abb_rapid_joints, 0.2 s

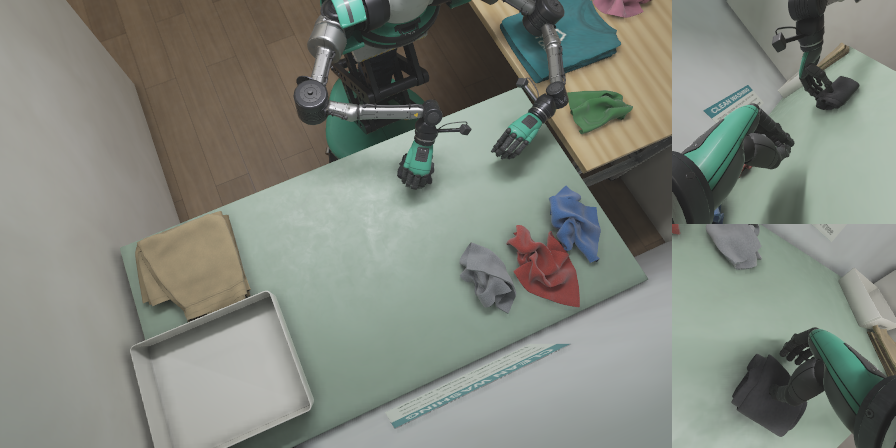R joints 106 43 -89 108 56 -97 98, 576 -160 48, -3 3 -100, 81 -58 -4, 48, tips 15 15 124, 21 78 125, 4 79 125, -13 79 122, -27 82 110. L joints 72 50 -54 92 122 -46 -56, 608 87 77, 19 -53 -83, -28 78 -57, 0, tips 12 -43 123, 22 -50 125, 3 -51 125, -12 -50 122, -27 -53 109. Torso joints 135. Base. Camera 944 -578 1206, -27 10 -96, 40 92 -2
T_ROB_R: MoveAbsJ [105.9,43.4,-88.5,108.0,56.0,-96.7,97.7], vmax, fine, tool0;
T_ROB_R: g_MoveTo 48.5;
T_ROB_R: Set_thumb [14.5,15.0,124.5];
T_ROB_R: Set_index [21.0,78.4,125.2];
T_ROB_R: Set_middle [4.3,78.6,125.1];
T_ROB_R: Set_ring [-12.9,79.0,121.8];
T_ROB_R: Set_little [-27.4,81.6,109.7];
T_ROB_L: MoveAbsJ [71.9,50.3,-53.7,91.6,122.2,-46.0,-56.4], vmax, fine, tool0;
T_ROB_L: g_MoveTo 0.0;
T_ROB_L: Set_thumb [12.4,-42.9,122.5];
T_ROB_L: Set_index [22.0,-49.6,125.4];
T_ROB_L: Set_middle [3.4,-51.0,125.2];
T_ROB_L: Set_ring [-12.4,-50.5,121.9];
T_ROB_L: Set_little [-27.2,-52.7,108.7];
Set_torso [135.1];
Set_base [0.0,0.0,0.0];

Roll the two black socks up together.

T_ROB_R: MoveAbsJ [107.9,43.1,-88.3,108.8,56.4,-98.5,97.8], vmax, fine, tool0;
T_ROB_R: g_MoveTo 62.4;
T_ROB_R: Set_thumb [14.6,7.1,124.4];
T_ROB_R: Set_index [21.0,84.3,125.1];
T_ROB_R: Set_middle [4.3,84.7,125.1];
T_ROB_R: Set_ring [-12.9,85.2,121.7];
T_ROB_R: Set_little [-27.0,86.0,109.5];
T_ROB_L: Set_thumb [12.0,-44.5,122.3];
T_ROB_L: Set_index [21.9,-49.0,125.9];
T_ROB_L: Set_middle [3.8,-50.7,125.5];
